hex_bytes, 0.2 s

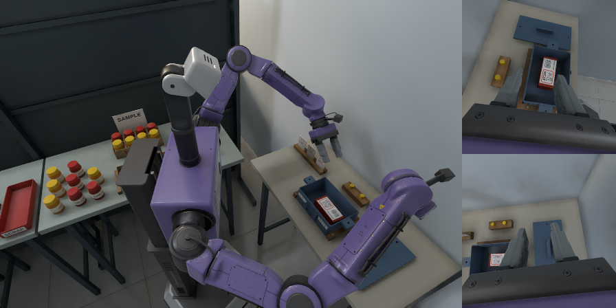R 488 610 398, 59 74 31, 47 0 -88, 38. L 367 703 679, 33 66 -67, -90 0 -43, 52. Base. Camera 934, -2 70 71, 100 3 0

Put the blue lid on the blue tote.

7088459FD7E787B8169828057F07CE7F980480A76E800800800
